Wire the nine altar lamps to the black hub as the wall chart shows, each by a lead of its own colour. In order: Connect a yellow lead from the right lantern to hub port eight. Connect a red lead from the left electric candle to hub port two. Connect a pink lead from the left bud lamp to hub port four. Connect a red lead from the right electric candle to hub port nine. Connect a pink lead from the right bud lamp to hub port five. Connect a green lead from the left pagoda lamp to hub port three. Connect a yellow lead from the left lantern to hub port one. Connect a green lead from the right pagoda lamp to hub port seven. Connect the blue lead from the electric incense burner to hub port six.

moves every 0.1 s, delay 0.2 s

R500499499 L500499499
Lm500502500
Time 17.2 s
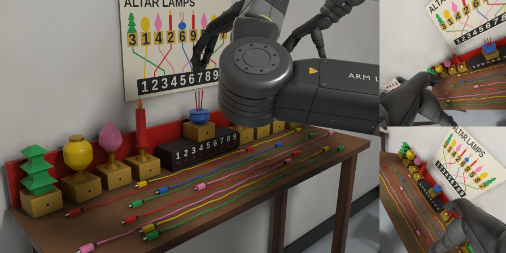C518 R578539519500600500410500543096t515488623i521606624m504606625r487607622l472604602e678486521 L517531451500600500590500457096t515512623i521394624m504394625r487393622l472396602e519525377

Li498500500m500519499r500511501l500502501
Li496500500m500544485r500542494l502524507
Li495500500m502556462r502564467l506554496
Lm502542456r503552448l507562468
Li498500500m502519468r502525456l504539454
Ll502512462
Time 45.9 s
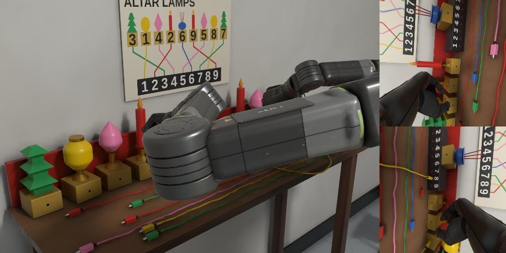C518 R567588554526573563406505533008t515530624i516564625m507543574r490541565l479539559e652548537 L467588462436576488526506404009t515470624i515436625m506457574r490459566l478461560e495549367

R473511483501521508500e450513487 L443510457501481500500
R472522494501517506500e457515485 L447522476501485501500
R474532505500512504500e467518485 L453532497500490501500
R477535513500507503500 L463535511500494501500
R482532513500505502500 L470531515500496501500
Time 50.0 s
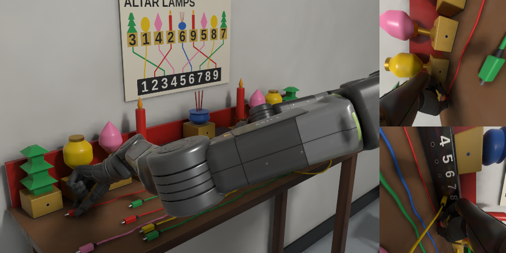C518 R547615552537576553424493564001t514535625i516560625m507543574r490541565l479539559e624564526 L430615451442577471552507415001t515465624i516442626m506457574r490459566l478461559e497558373

Rt502512496i502489496m500500497l501500497 Lt503481493m500500497r500500497l501499497
Rt502506498i501495498m500500497r500500497l501501497 Lm500500497r500500497
Rm500500497r500500497l501501498 Lt503482494m500500497l500500498
Rm500500497l500500498 Lm500500497r500500497l500500498
Rm500500497r500501497l500500498
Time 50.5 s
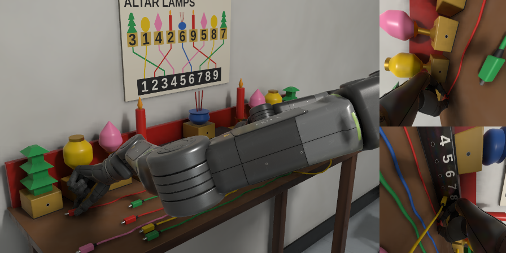C518 R547615552537576553424493564000t514536624i516559625m507544569r490541561l479540555e624564526 L430615452442577471552507415000t514464624i517443625m506457569r490459561l479460555e497558373

Li502517493m500500497r500499497l500499498
R502493500t502508498i501492498m500500497r500501497l500501498 L502492500t504479492i503521491m500500497l500499498
R502482499i501491497m500500497l500501498 L502482499t504477491i503522490m500500497r500499498
R505467495t501509497m500500497r500501498e503484508 L506466495m500499498l500499498
R510454489t501510497i501491497m500501498l500501499e506478511 L512454489m500499498r499499499
R520447479m500501498r500501499l500501499 L522445478r499499499
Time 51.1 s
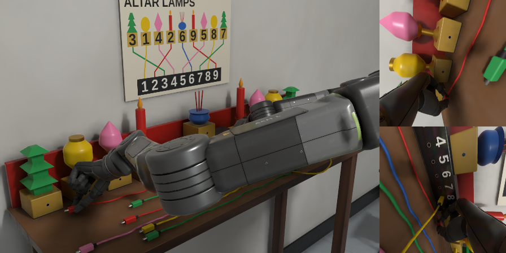C518 R547610552537577553424493564000t515536624i516559625m507544565r490542557l478541552e625562527 L430610451442577471552507415000t514463624i519443625m506456564r490458557l478459551e496556371

R530445467t502512496i502489496 L534445467499501500500
R538447457500499499500t501514495i502486495 L544447456
R542451451t501515494i503484494e510483509 L550452451t506478491i500523490r500499499
R540457450500499499500t501518493i503482493e503459510 L551458452500501499500
R537465454500499500500t502520492i504480492e496431508 L548465456
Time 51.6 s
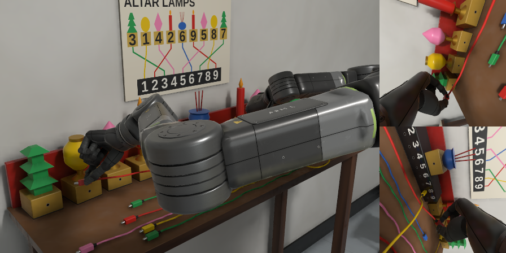C518 R560586536536577553423492563000t515537624i516559625m507545563r490543556l478542551e631553532 L446585436442576472551508414000t513463624i520443625m506455563r490458556l478458550e499544351

R533470458500499499500t502521491i504478490e492416503 L544470461499501499500
R529474456499497499500e487422493 L548473466498504499500
R522474450499494498500e480432485 L554474472498508500500t507478490i502522489
R499481454499485498500e477453482 L551481497498516500500
R473491463499475497500e479474486 L542491526496524500500
